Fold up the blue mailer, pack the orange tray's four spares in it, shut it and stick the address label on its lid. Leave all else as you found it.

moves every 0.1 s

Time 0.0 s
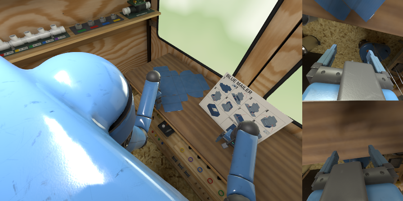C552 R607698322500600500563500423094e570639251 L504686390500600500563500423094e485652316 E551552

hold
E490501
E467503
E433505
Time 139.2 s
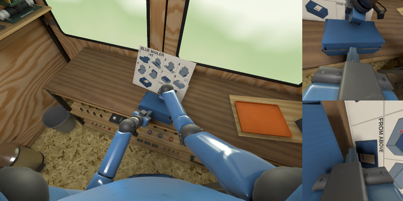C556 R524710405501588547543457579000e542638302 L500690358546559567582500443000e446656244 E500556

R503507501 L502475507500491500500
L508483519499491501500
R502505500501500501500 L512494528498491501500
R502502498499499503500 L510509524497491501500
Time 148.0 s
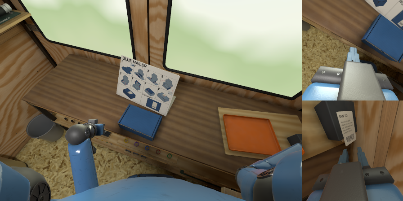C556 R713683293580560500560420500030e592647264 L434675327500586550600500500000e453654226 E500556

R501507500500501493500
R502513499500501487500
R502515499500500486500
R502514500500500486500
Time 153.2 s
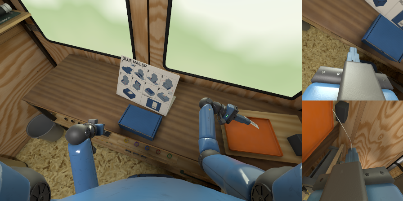C556 R630669332590508458526411538000e562651280 L434675327500586550600500500000e454654226 E500556

R499500500500501499500
R501500500
hold
hold
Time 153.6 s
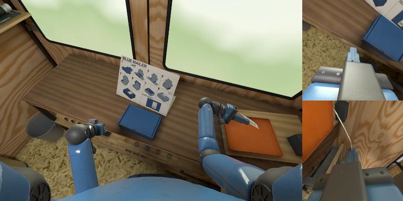C556 R629669332590507457526411538000e561651280 L434675327500586550600500500000e453654226 E500556

B500502500
B501507500
B502513500
B502519500
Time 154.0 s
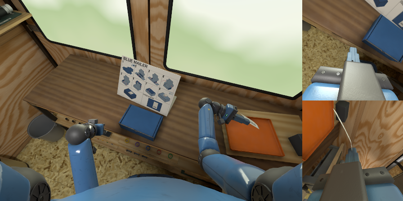C556 R629670332590508457526411538000e560651280 L434675327500586550600500500000e452654226 E500556

B503525500
R498498500500500500500 B504532500
B505537500
B505542500
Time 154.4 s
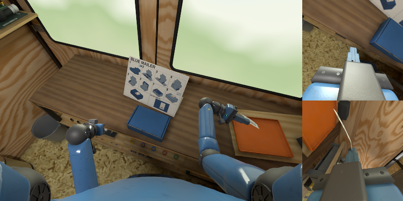C556 R629670332590508457526411538000e559651280 L434675327500586550600500500000e451654226 E500556

B505546500
B506551500
B506555500
B507559500
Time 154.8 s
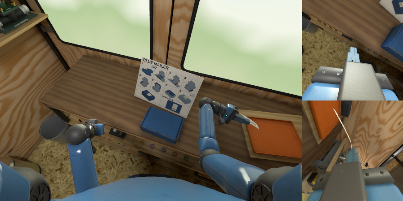C556 R629670332590508457526411538000e561651280 L434675327500586550600500500000e453654226 E500556

B507561500
B508564500
B508566500
B508567500
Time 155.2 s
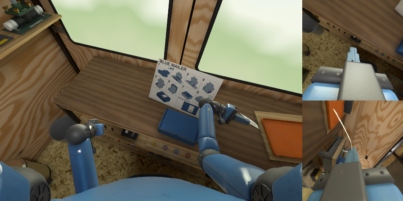C556 R630669332590508457526411538000e558651281 L434675327500586550600500500000e450654226 E500556

B507567500
B508567500
B508567500
B508567500
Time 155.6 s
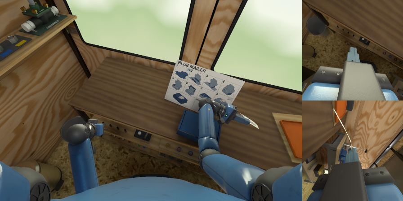C556 R630669332590508457526411538000e562651280 L434675327500586550600500500000e453654226 E500556

B507565500
R500500500 B507563500
B507560500
B507557500
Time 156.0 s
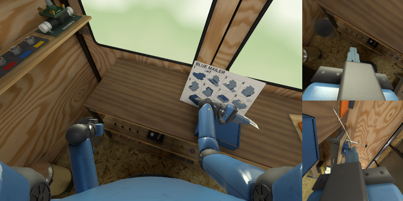C556 R630669332590508457526411538000e562651280 L435675327500586550600500500000e454654226 E500556

B506553500
B506549500
B506544500
B505539500
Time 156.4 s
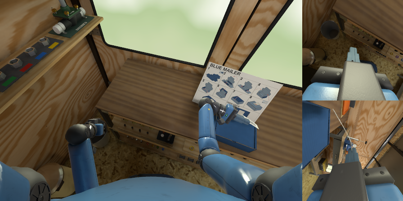C556 R630669332590508457526411538000e562651280 L435675327500586550600500500000e454654226 E500556

B504534500
B503529500
B502523500
B502517500
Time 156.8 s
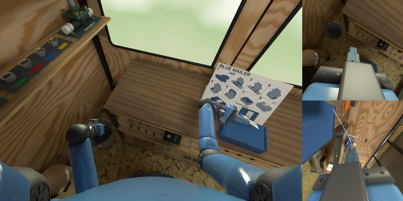C556 R630669332590508457526411538000e562651280 L435675327500586550600500500000e454654226 E500556

B502511500
hold
hold
hold
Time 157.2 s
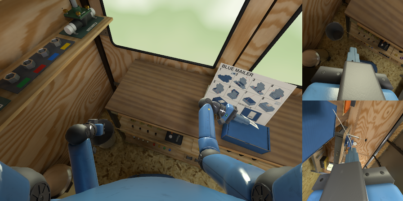C556 R630669332590508457526411538000e562651280 L435675327500586550600500500000e454654226 E500556

hold
hold
hold
hold
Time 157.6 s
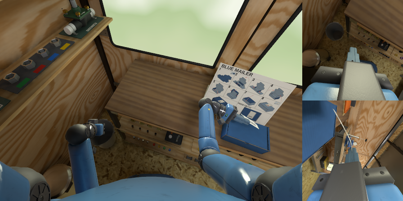C556 R630669332590508457526411538000e562651280 L434675327500586550600500500000e454654226 E500556

hold
hold
R504510496
R506519494
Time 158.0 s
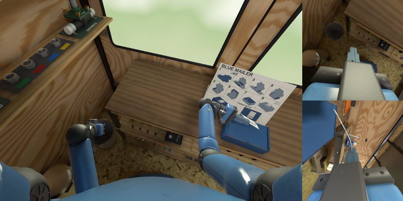C556 R630671331590508457526411538000e562651280 L434675327500586550600500500000e453654226 E500556

R504519495
R502515498
R500514500
R499514500
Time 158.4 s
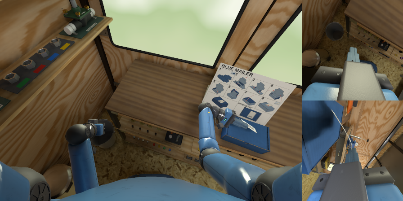C556 R631678330590507457526411538000e562650281 L434675327500586550600500500000e454654226 E500556

R499515498
R498515495
R497515493
R497515493
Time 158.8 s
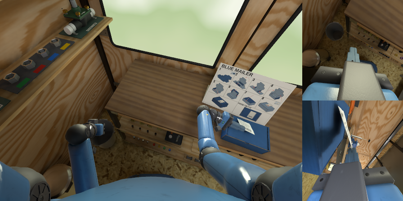C556 R631685329590508457526411538000e562650282 L434675327500586550600500500000e453654226 E500556

R497516493
R498516495
R499512497
R499507499
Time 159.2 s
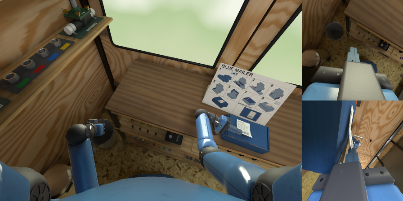C556 R630692326590507457526411538000e562650283 L434675327500586550600500500000e453654226 E500556

hold
hold
hold
R500499499500500500512
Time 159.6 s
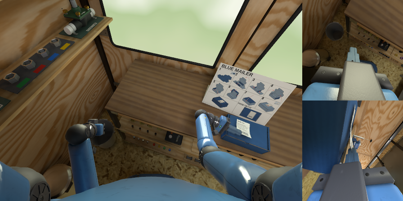C556 R629693326590508457526411538000e562650283 L434675327500586550600500500000e454654226 E500556

hold
R500499499
R499499498
R497499493
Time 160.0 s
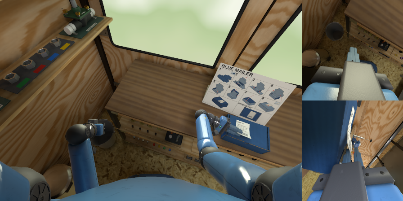C556 R629692326590508457526411538012e562650282 L434675327500586550600500500000e453654226 E500556

R495499488
R493499484
R492498483
R493495485504500498500
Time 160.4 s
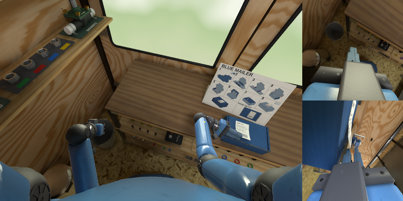C556 R627692319590508457526411538012e560653274 L434675327500586550600500500000e454654226 E500556

R495493489508500497500
R498495494506500497500
hold
hold
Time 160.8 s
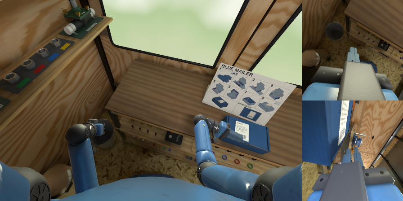C556 R625690316590508458523408531012e559654269 L434675327500586550600500500000e454654226 E500556

hold
R508497509510503515523
R516494518520505529500
R518492522524506533500
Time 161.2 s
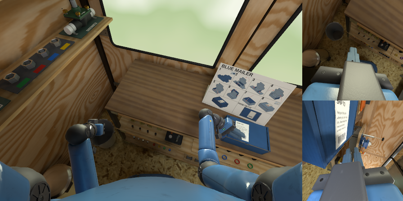C556 R629689320584533457543411516012e561654269 L434675327500586550600500500000e454654226 E500556

R517494523524506534500
R516497525525506534500
R515503526525506534500
R514511527524506534500
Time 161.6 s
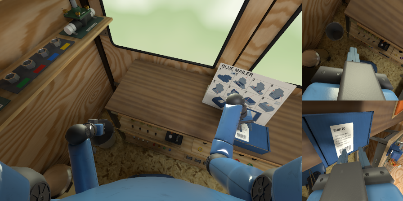C556 R636688331549583473582445482035e570651277 L434675327500586550600500500000e454654226 E500556

R513517527524505533500
R511518524522505530500
R509516520519505526500
R504518512511503515500
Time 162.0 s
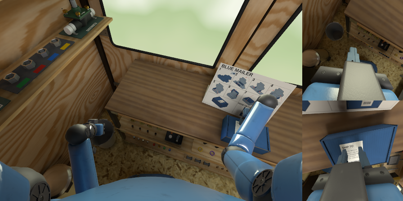C556 R641695342506600501594495465035e585645282 L434675327500586550600500500000e453654226 E500556

R500520504504501505500
R498515501
R498505500
R498500499
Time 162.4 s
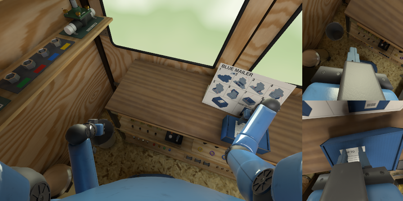C556 R642699343502600504593500464035e587644282 L435675327500586550600500500000e454654226 E500556

R498495496
R494494483
R488498470
R490505476
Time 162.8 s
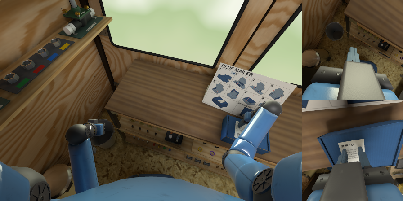C556 R639698336501600504593500464035e582648276 L434675327500586550600500500000e453654226 E500556

R496510491
R499508500
R500503501
R500499501
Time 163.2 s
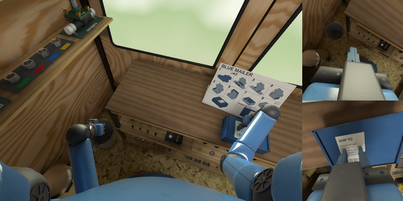C556 R638700334502600504593500464035e582649275 L435675328500586550600500500000e454654226 E500556

R499494498
R493493483
R488497470
R491505477
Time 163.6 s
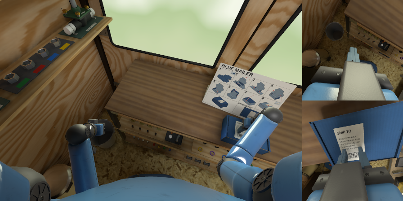C556 R635698327501600504593500464035e577651270 L434675327500586550600500500000e453654226 E500556

R497510491
R500508499
R500503501
R500498501
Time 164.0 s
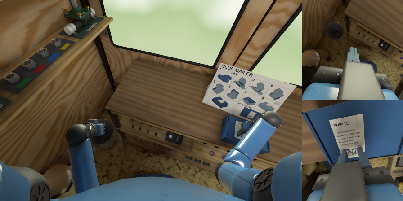C556 R635700325501600504593500464035e576652268 L435675327500586550600500500000e454654226 E500556

R500493501
R501492501
R500496500
hold
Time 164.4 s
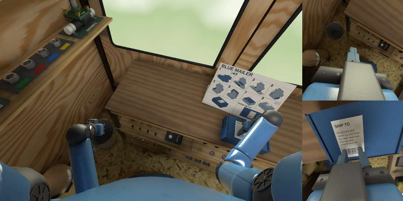C556 R635698325501600504593500464035e576652269 L434675327500586550600500500000e453654226 E500556

hold
R497502495
R494505491
R496507493
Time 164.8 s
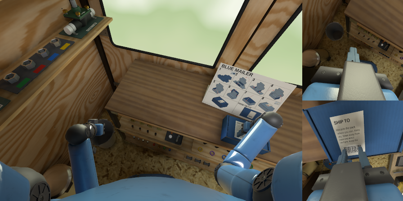C556 R633699323501600504593500464035e574653267 L434675327500586550600500500000e453654226 E500556

R499509497
R500507499
hold
hold
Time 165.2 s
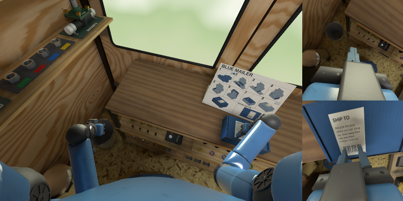C556 R634700323502600504593500464035e575653267 L435675328500586550600500500000e454654226 E500556

R502484498501500500535
R506463494505500498500
R516457486513500495500
R523465476521500492500
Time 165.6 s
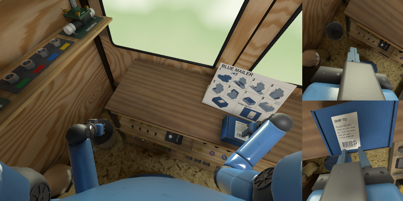C556 R636688319505599513593500464038e573653263 L434675327500586550600500500000e453654225 E500556

R526472473524500491500
R525477475522500491500
R522483480518500493500
R516487485514500494500
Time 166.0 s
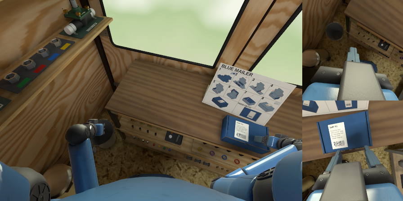C556 R647678309516588544593501464070e569655255 L434675328500586550600500500000e454654226 E500556

R508493492
R503498498502500499500
hold
hold
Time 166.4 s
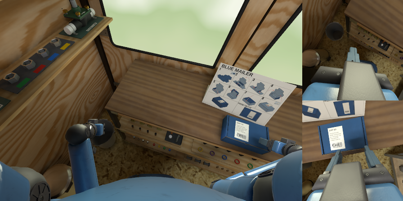C556 R649676307519584550594500465070e568656253 L434675327500586550600500500000e454654226 E500556

hold
hold
hold
hold
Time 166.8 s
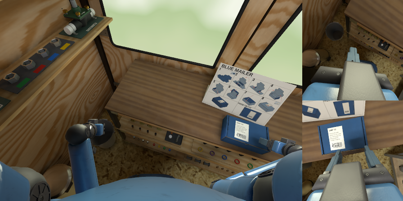C556 R649676307519584550593500465070e568656253 L434675327500586550600500500000e453654226 E500556

hold
hold
hold
hold
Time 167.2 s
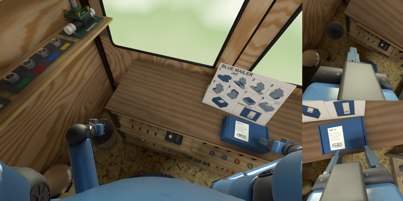C556 R649676307519584550593500464070e568656253 L434675327500586550600500500000e453654226 E500556

done
